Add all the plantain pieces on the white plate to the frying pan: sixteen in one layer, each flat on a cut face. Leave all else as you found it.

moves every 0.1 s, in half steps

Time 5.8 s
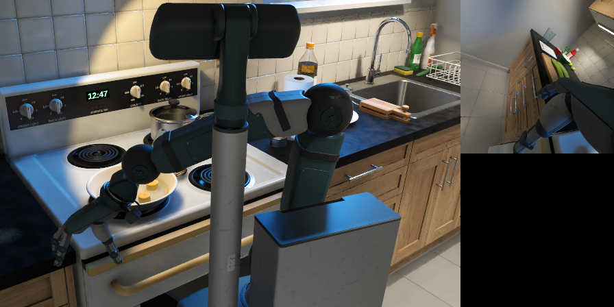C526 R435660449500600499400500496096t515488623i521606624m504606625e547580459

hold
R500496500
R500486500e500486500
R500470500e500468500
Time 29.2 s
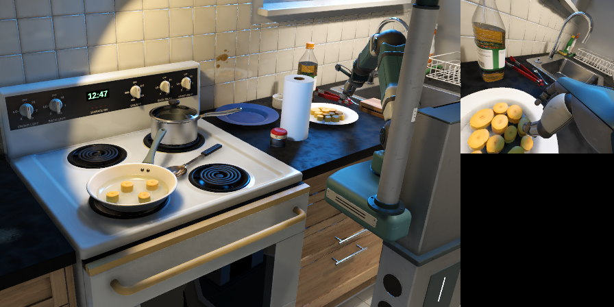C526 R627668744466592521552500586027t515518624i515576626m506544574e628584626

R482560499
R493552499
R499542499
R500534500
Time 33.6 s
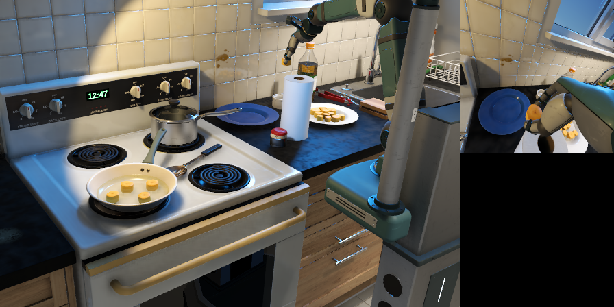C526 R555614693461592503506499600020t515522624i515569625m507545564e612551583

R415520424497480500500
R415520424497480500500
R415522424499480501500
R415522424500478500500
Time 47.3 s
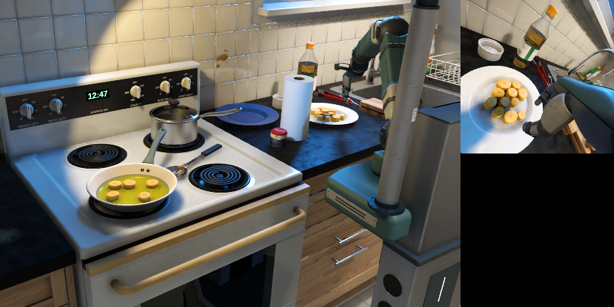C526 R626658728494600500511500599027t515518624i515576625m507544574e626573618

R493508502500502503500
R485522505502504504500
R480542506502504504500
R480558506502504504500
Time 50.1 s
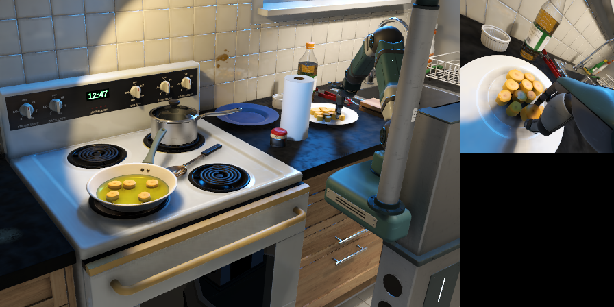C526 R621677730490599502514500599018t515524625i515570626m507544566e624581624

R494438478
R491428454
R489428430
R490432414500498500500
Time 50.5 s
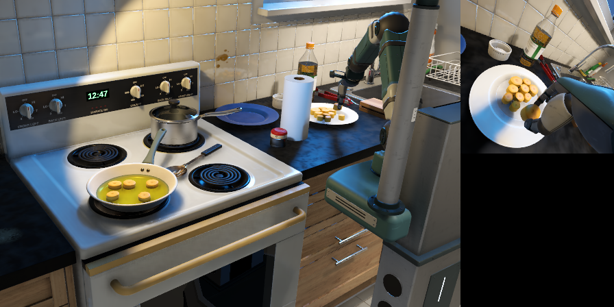C526 R619662719490599502514499599018t515524625i515570626m507544565e624569614

R490440406
R487448400497498500500
R481454397497496500500
R475460398497494500500
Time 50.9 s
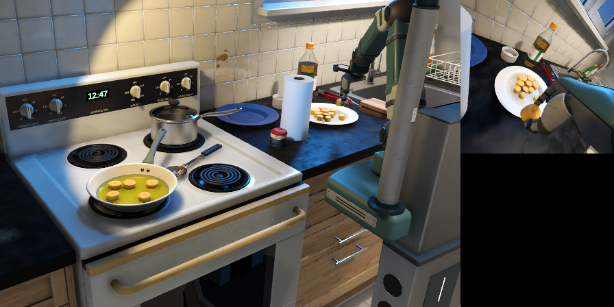C526 R616652698490599502512499599018t515524625i515570626m507544565e623555595

R470464398499492499500
R458470398497490500500
R448476400497488500500
R437482406499484501500
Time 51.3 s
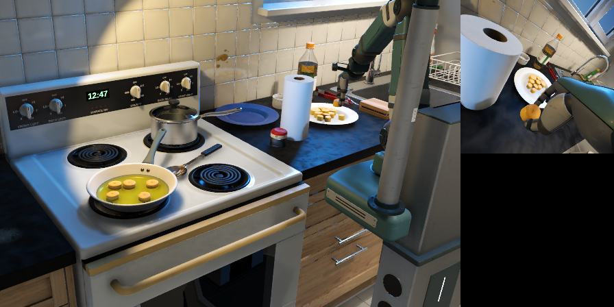C526 R607646677490599501504499600018t515524625i515570626m507544565e622548575

R429488412499482501500
R422492416497478500500
R415498421497474500500
R407500427499472501500
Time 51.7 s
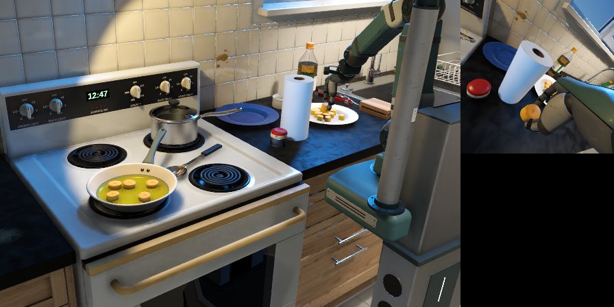C526 R591644659490600499488499599018t515524625i515570626m507544565e622546560

R403502428499472501500
R400504431499470501500
R399506433499468501500
R396504433499468501500
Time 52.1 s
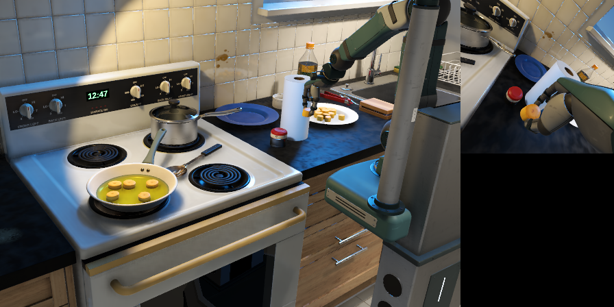C526 R572645646491600497467499594018t515524625i515570626m507544565e623546555

R396502433499468501500
R396502433499468501500
R396502433499468501500
R397500431499468501500t502507499
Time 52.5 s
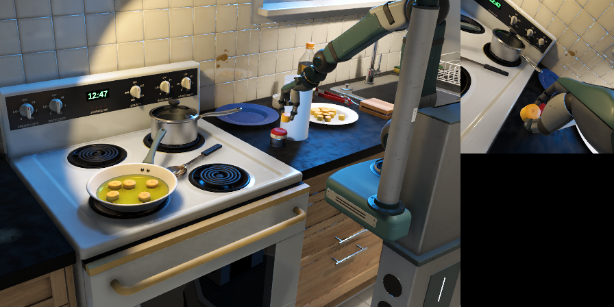C526 R552646632492600495446500584018t515524625i515570626m507544565e623546556

R397500431499468501500
R397498431499468501500
R397500431499470501500
R396498430499472501500
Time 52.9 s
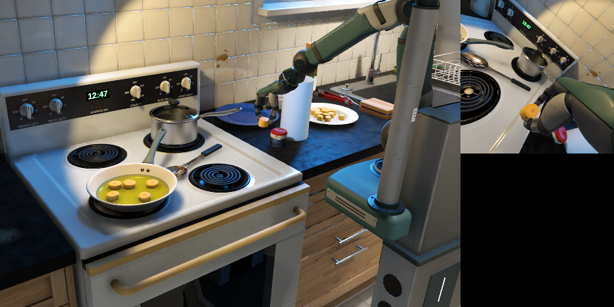C526 R532645619494600493429500571018t516524625i515570626m507544565e619546559

R396500430499472501500
R396500430499474501500
R397500431499474501500t500506498i501493498
R397500431500476503500
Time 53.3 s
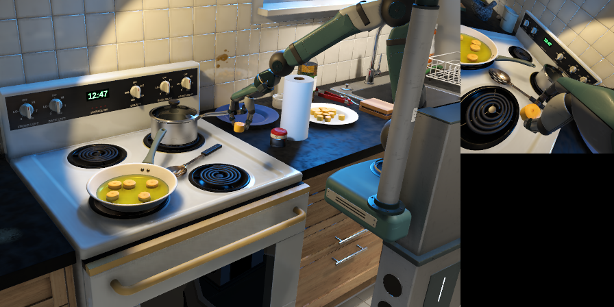C526 R512645606495600492417500556018t516524624i515570625m507544565e609547563

R400502431500478503500
R400504431499478501500
R400504431500480500500
R397506431499480501500
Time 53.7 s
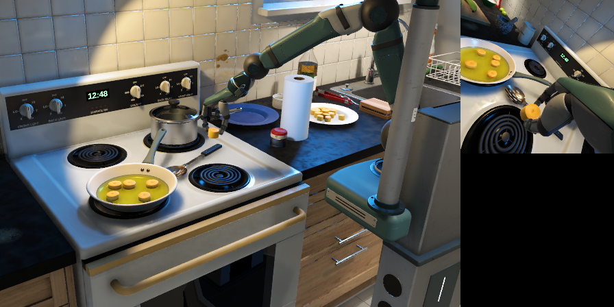C526 R491646593496600491410500543018t516524624i516570625m507544565e596550565

R400508431499482501500
R401512433499482501500
R401514433500484503500
R403518431500484503500
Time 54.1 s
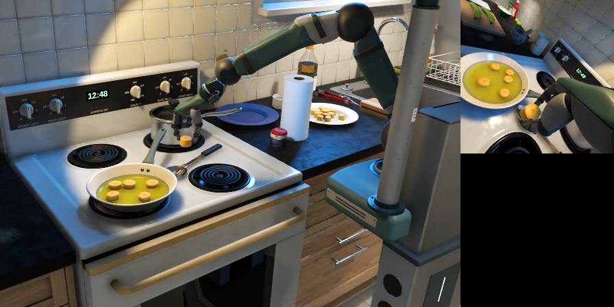C526 R471648580497600491405500532018t516524624i516570625m507544565e581557564

R404520433499486501500
R406524434500486500500
R409528434499488501500
R416530438500488503500
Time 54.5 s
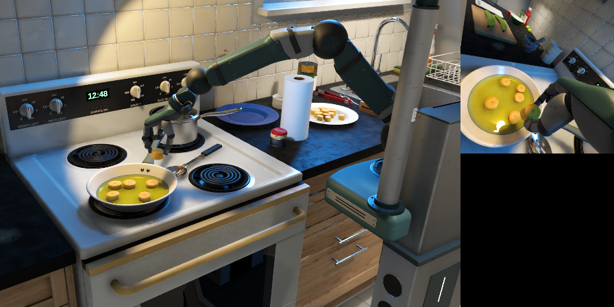C526 R452653566499600490403501522018t516524624i516570625m507544565e566568561

R424530443500490503500
R439526454500492503500
R455524463499494501500
R471516476
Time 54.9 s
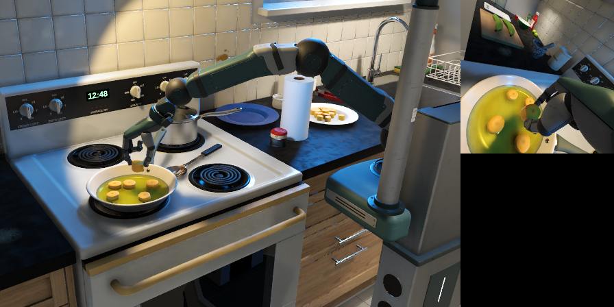C526 R441658558499600490401501517018t516524624i516570625m507544565e556579558

R482512484
Rt499507499
R499502499501498501500
R500498500
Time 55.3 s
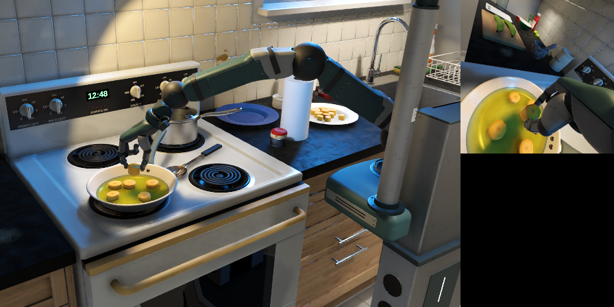C526 R439659556498600491401500516018t515524624i516570625m507544565e554582558

hold
hold
R500508494
R497518489
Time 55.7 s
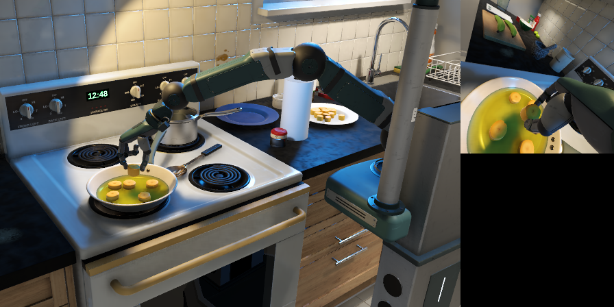C526 R439660556498600490401500516018t515524624i516570625m507544565e553582557

R497536486499498499500
R497550486
R497554492
R498550496
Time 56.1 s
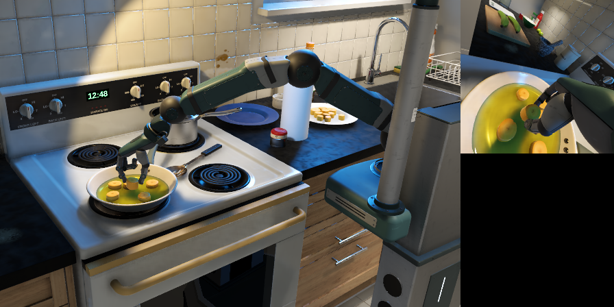C526 R438671553499599490401501515018t515524624i516570625m507544565e551586556

R500542497
R500534494
R497520486500498500500
R494508478501496501500
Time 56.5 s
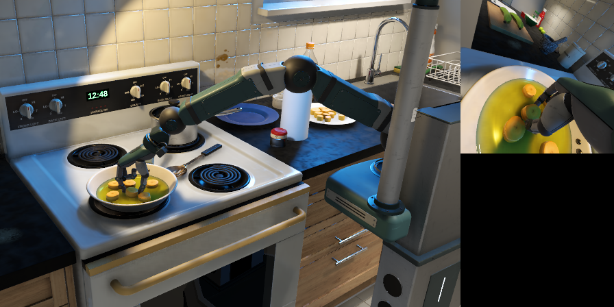C526 R437677551499599490401501514018t515524624i516570625m507544565e549590556

R492500473501496501500
R493498475500496500500
R495500479
R497500486500498500500t501507499i500494499
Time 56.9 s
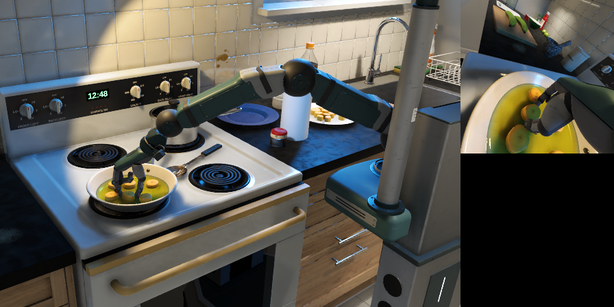C526 R436677546499599490401500511018t515524624i516570625m507544565e548592554

R498500493t501505499i500496499m500500502
Rt501500500i500500501m500500506
Rt500497500i500503500m500499508
Rt500497500m499500507
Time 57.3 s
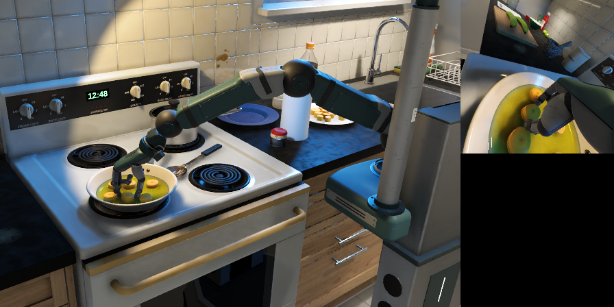C526 R436677546499599490401500511020t515522624i515572625m507543572e547592553

Rt500497500i500502500m500500502
Rt500499500i500501500m500500502
Rm500500501
hold
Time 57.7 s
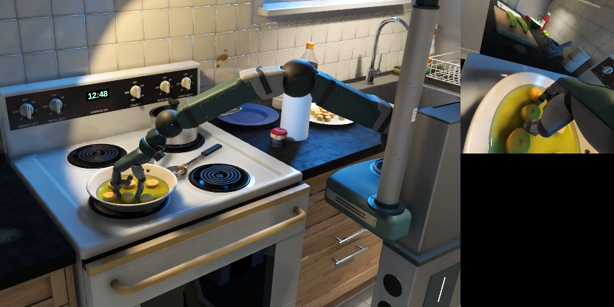C526 R436677546499599490401500511023t515521624i515573625m506543574e547592553

hold
R500486500
R500472500
R504450504
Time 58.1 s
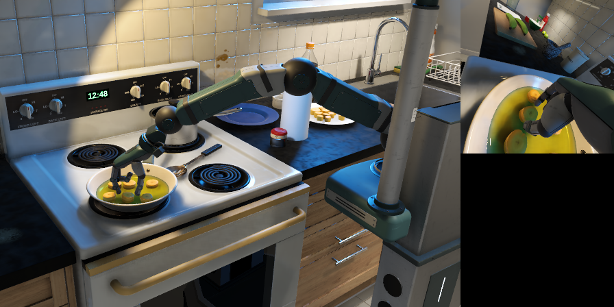C526 R436673546499599490401500511023t515521624i515573625m506543574e548591553

R512434511500502500500
R529424527500504500500
R550422544500506500500
R566432559500510500500
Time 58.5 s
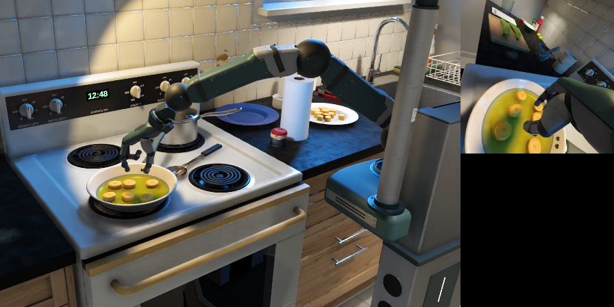C526 R443657553498599490401500515023t515521624i515573625m506543574e555579556

R574446567500512500500
R579460571500512500500
R582466574501512499500
R583472575500514497500
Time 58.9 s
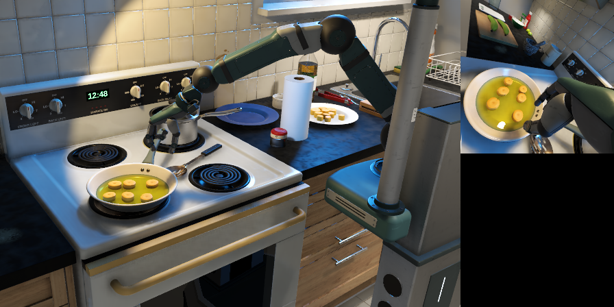C526 R460649567497599490403499524023t515521624i515573625m506543574e570565560

R582474576500514497500
R582474576501514499500
R583472578501514499500
R585472579501516499500
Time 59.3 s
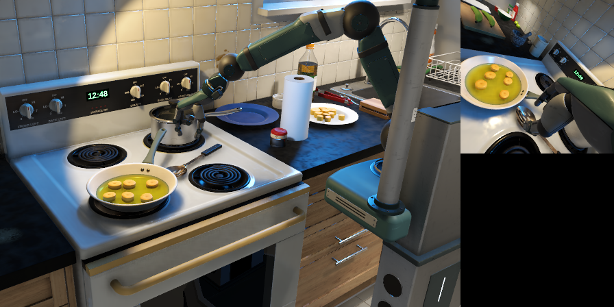C526 R478643583496600491406499534023t515521624i515573625m506543574e584555563

R585474579501516499500
R582474579503516497500
R582472579503518497500
R585472579500520497500
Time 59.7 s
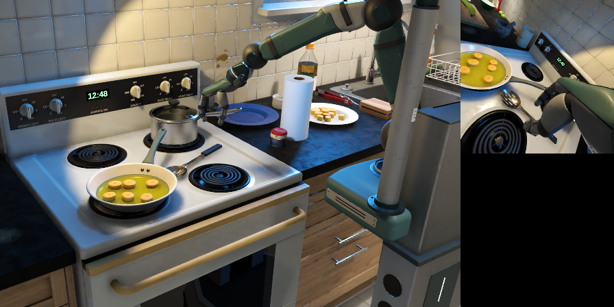C526 R495637598495600493411499546023t515521624i515573625m506543574e598550564

R585472579501520499500
R583472581503520497500
R583470581503520497500
R585470579503522497500
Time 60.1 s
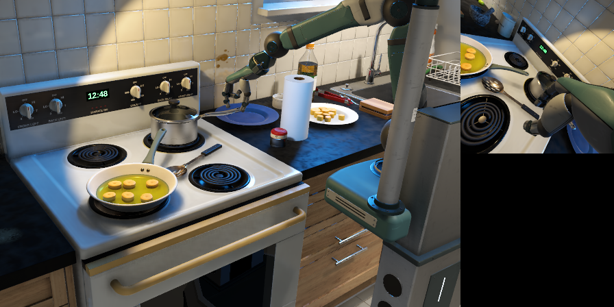C526 R512631613495600494419500558023t515521624i515573625m506543574e610547562

R586470580503522497500
R586472580503522497500
R585470582503524497500
R586470580501524499500
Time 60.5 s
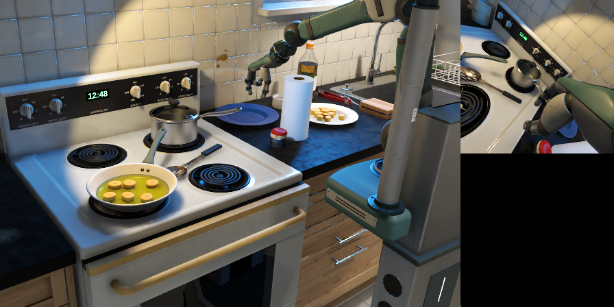C526 R529625629495600496429500571023t515521624i515573625m506543574e618546559

R588470582503524497500
R588472582501524496500
R588472582501524496500
R588472582503524497500
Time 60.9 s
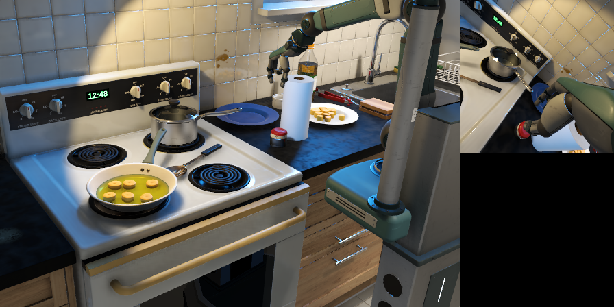C526 R547619645496600497442500582023t515521624i515573625m506543574e622546557

R588474582501524499500
R588476582501524499500
R589480583501524499500
R592480583503524497500
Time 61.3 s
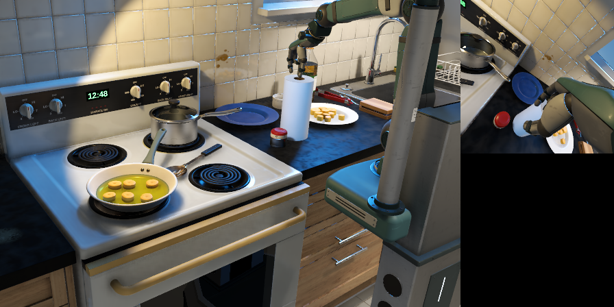C526 R564615660497600499458500591023t515521624i515573625m506543574e621546559

R592484583500524497500
R589490583500522497500
R588494585503522497500
R589502586503520497500
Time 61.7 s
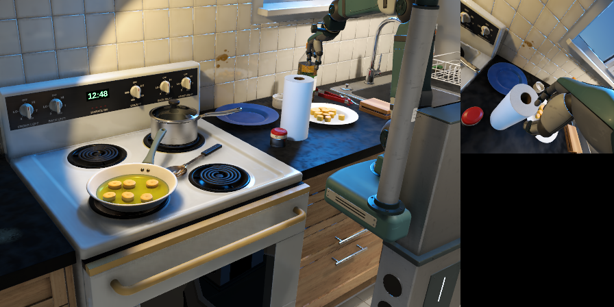C526 R581613677498600499473500596023t515521624i515573625m506543574e620546566

R588508585501520499500
R585518585500518497500
R584528583500518497500
R579540582501516499500
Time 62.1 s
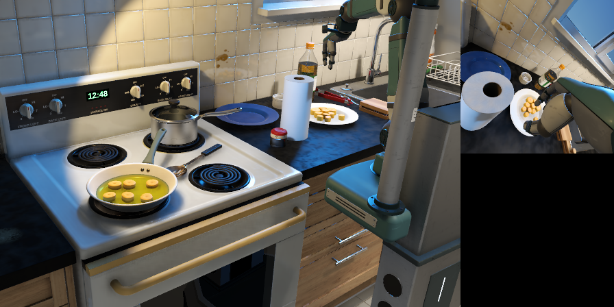C526 R598617694499600499486501599023t515521624i515573625m506543574e619549578

R575550581501514499500
R569560581501512499500
R564568578501512499500
R559574574503512500500
